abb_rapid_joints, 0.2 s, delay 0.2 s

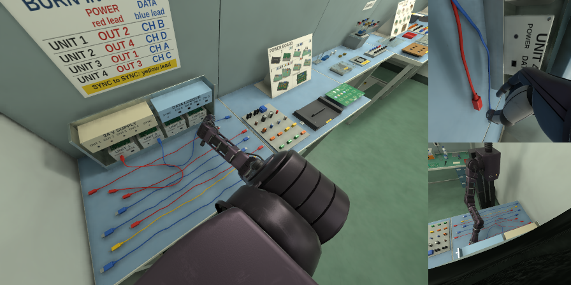R joints 11 25 -3 81 -25 -59 4, 490 -446 905, -11 -73 -67, 99 -15 0, 15, tips 13 20 104, 13 59 106, 6 36 62, -8 34 56, -18 33 50. Torso joints 815. Base. Head -45 55. Camera 102 -54 1525, 41 -40 -82, -71 -71 0
MoveAbsJ [10.8,25.1,-2.9,80.9,-25.2,-59.3,4.3], vmax, fine, tool0;
g_MoveTo 15.5;
Set_thumb [13.2,19.6,104.5];
Set_index [12.8,59.2,105.5];
Set_middle [5.5,36.2,62.3];
Set_ring [-8.3,33.5,55.8];
Set_little [-17.7,32.8,50.1];
Set_torso [814.7];
Set_base [0.0,0.0,0.0];
Set_head [-44.9,55.1];

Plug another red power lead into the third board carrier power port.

MoveAbsJ [11.7,23.7,-2.5,75.7,-28.8,-57.2,8.3], vmax, fine, tool0;
g_MoveTo 15.3;
Set_thumb [13.9,19.1,104.5];
Set_index [12.7,59.0,105.5];
Set_middle [5.5,36.3,62.5];
Set_ring [-8.4,33.6,55.7];
Set_little [-17.4,32.7,50.2];
Set_base [0.2,-0.1,0.0];
Set_head [-44.8,55.0];
